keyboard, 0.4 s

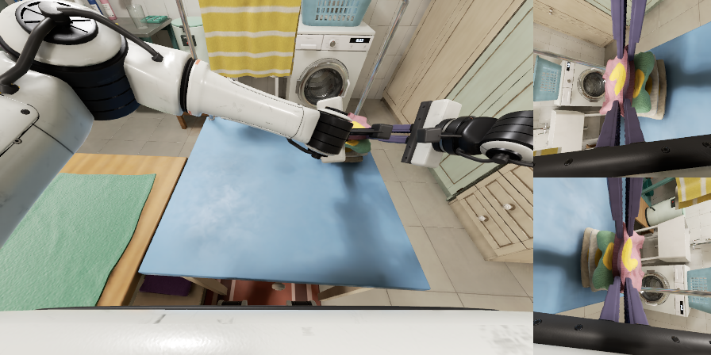R 302 320 407, -27 57 77, 17 -76 62, 8. L 196 319 418, 39 55 74, 15 75 -64, 8. Base. Head 0 52. Camera 1229, 0 79 61, 100 0 0

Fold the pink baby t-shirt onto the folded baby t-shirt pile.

R> f14 s5 x1 L> f14 s5
